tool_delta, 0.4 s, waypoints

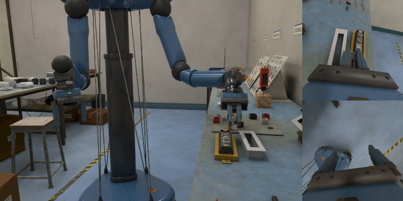R -316 262 986, 14 97 -19, -79 -1 -62, 94. L 289 252 896, -20 59 -78, -97 0 25, 19. Base. Camera 330, 0 19 98, 100 2 0

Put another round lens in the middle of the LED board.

R500500500 L519525537500500500497 B500500500
